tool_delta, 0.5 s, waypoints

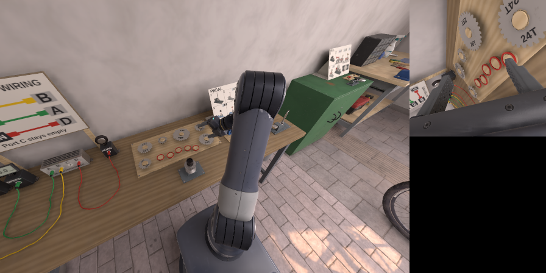R 2 547 565, -73 63 27, 62 78 -13, 82. Base. Camera 688, 0 72 69, 100 0 0

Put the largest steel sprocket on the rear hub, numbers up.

R528485580523512519500 B500500500
